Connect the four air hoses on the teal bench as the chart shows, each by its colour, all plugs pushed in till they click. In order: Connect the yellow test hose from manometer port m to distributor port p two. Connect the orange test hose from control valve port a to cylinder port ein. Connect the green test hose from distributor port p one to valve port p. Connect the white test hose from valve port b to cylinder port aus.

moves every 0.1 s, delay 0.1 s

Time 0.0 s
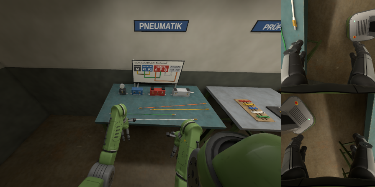C539 R559670321491599511522491597126t518426647i518574647m482574647r482426647e540639248 L473671348507599508513508401126t518574647i518426647m482426647r482574647e458635272 E480539

R500499499 L500499499
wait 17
R500500500 L499500498t500499500i500501500m500501500r500499500
R505502505499496499500t500506500i500494500m500494500r500506500 L501502497500499500500t500494500i500506500m500506500r500494500
R511504513499492498500t500512500i500489500m500489500r500511500e506494516 L503504496499498501500t500488500i500512500m500512500r500488500e502501499
R519506523498490498500t500511500i500489500m500489500r500511500e510490526 L505506496498497502500t500489500i500512500m500512500r500488500e502501500
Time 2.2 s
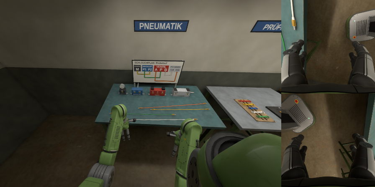C539 R561671323492599509518492598125t518430647i518570647m482570647r482430647e540639249 L473671348507599508514507401124t518570647i518430647m482430647r482570647e458636271 E480539

R526507531498488498500t500509499i500489499m500489499r500511499e514492536 L506507496498496502500t500491500i500511500m500511500r500489500e504500500
R531506536498488497500t500506500i500489500m500489500r500511500 L506507495498496502500t500494500i500511500m500511500r500489500
R533505538499489497500t500505500i500489500m500489500r500511500 L506506495498497501500t500495500i500511500m500511500r500489500
R533504538499490497500t500506500i500488500m500488500r500512500 L505505495498497501500t500495500i500511500m500511500r500489500
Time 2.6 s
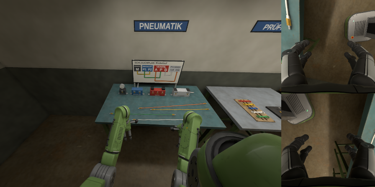C539 R574675339494600504498496600096t518442647i518554647m482554647r482446647e548635269 L476675346503600505519504402095t518557647i518446647m482446647r482554647e460636270 E480539

R532503537499492497500t500507500i500489498m500489498r500511498 L504504495498498501500t500493500i500511498m500511498r500489498
R532502537500493497500t500508500i500489494m500489494r500511494 L503504495498498501500t500492499i500511493m500511493r500489493
R532502538501493498500t500508500i500488488m500488488r500512488 L503504495t500491499i500512488m500512488r500488488
R533502538500493498500t500508498i500487486m500487486r500513486 L503503495499498500500t500491498i500512486m500512486r500488486
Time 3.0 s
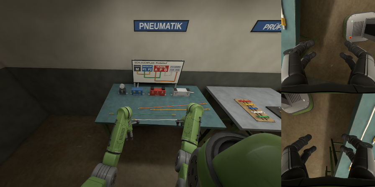C539 R587677354496600501488498599075t518450647i518541643m482541643r482459643e555632283 L477677344502600502522502403075t518550646i518459643m482459643r482541643e461636270 E480539

R534502537500493497500t500509494i500489489m500489489r500511489 L503503496499498500500t500491495i500511490m500511490r500489490
R534502537501494497500t500509491i500490495m500490495r500510495 L503503496499498501500t500491492i500511495m500511495r500489495
R532502535501495498500t500510488i500492498m500492498r500508498 L503502496499498501500t500490487i500509498m500509498r500491498
R527500529501495498500t500511490 L502501496t500489489i500506499m500506499r500494499
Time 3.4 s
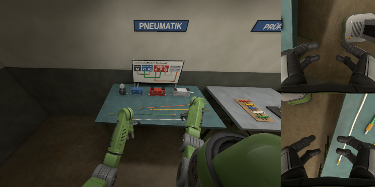C540 R603679372498600499477500597047t518464638i518526631m482526631r482474631e568623304 L479679343501600501526501403046t518536638i518474631m482474631r482526631e461636269 E480539

R521499522501496498500t500510493 L501501497499499500500t500491493
R512499511t500508496 Lt500493497i500501500m500501500r500499500
Rt500497501i500499500m500499500r500501500 Lt500503502i500501500m500501500r500499500
Rt500504498i500491497m500491497r500509497 Lt500496498i500509497m500509497r500491497
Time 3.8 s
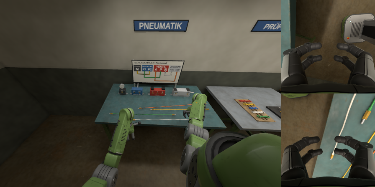C540 R609679378500600499474501596034t518474631i518523630m482523630r482477630e572618310 L479679342500600500526500404034t518527631i518477630m482477630r482523630e461636269 E480539

Rt500503499i500499500m500499500r500501500 Lt500497499i500500501m500500501r500500501
Rt500506498i500496499m500496499r500504499 Lt500493498i500504499m500504499r500496499
Rt500503501i500504502m500504502r500496502 Lt500497500i500496501m500496501r500504501
Rt500501501 L500499498
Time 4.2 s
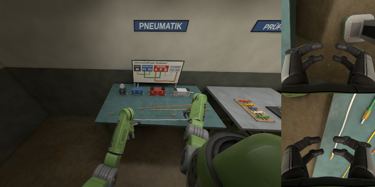C539 R609679378500600500474500596027t518476630i518519629m482519629r482481629e572619310 L480679342500600500526500404027t518523630i518481630m482481630r482519630e462636270 E480539

R499498498
Ri500502500m500502500r500498500
hold
hold
B502499499
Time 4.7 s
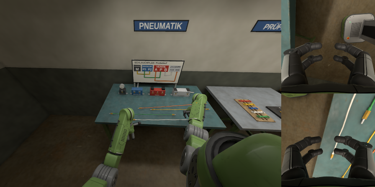C540 R609679378500600500474500596030t518477631i518523631m482523631r482477631e572619310 L480679342500600500526500404029t518522630i518478630m482478630r482522630e462636269 E480539

B507495496
B515489492
L500500501 B524482488
B532477484
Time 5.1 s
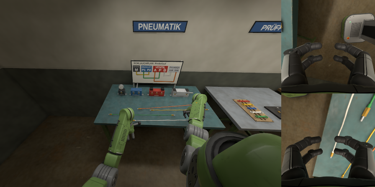C539 R610678379500600500474500597030t518477631i518523631m482523631r482477631e573619313 L480679343501600500526500404029t518522630i518478630m482478630r482522630e463636272 E480539

B538472481
B542468478
R500500500 B546465476
B549464474
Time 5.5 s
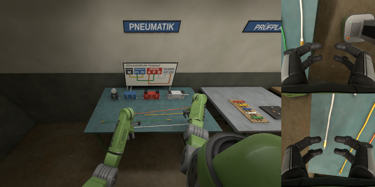C540 R609679378500600500474500596030t518477631i518523631m482523631r482477631e574619313 L480679342501600500526500404029t518522630i518478630m482478630r482522630e463636273 E480539

B550463474
B550462474
B549463474
B547465475
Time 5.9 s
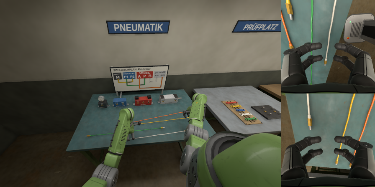C540 R609679378500600500474500596030t518477631i518523631m482523631r482477631e572619310 L480679342501600500526500404029t518522630i518478630m482478630r482522630e462636269 E480539

B543468478
B538471480
B532476483
B526481487
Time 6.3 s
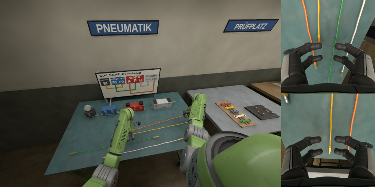C540 R609679377500600500474500596030t518477631i518523631m482523631r482477631e572619308 L479679341500600499526499404029t518522630i518478630m482478630r482522630e461636268 E480539

B518487491
B510493495
hold
hold
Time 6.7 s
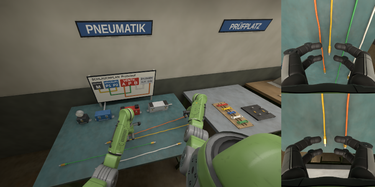C540 R609679377500600500474500596030t518477631i518523631m482523631r482477631e571619308 L479679341500600500526499404029t518522630i518478630m482478630r482522630e461637267 E480539

hold
hold
hold
hold
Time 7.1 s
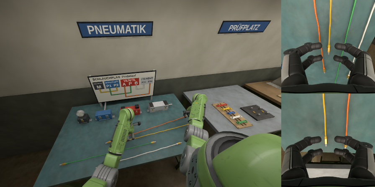C539 R609678379500600500474500597030t518477631i518523631m482523631r482477631e572619311 L480679343501600500526500404029t518522630i518478630m482478630r482522630e462637270 E480539

hold
hold
hold
E501501
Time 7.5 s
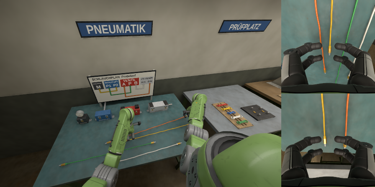C540 R609679378500600500474500596030t518477631i518523631m482523631r482477631e572619309 L479679342500600500526500404029t518522630i518478630m482478630r482522630e461636269 E480539

E516512
E542531
E567550
E575556
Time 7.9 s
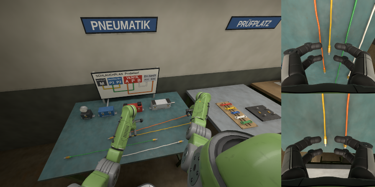C542 R618678372500600500480500598030t518477631i518523631m482523631r482477631e577618306 L487678344500600500520500402029t518522630i518478630m482478630r482522630e464635273 E484542

E559544
hold
hold
hold
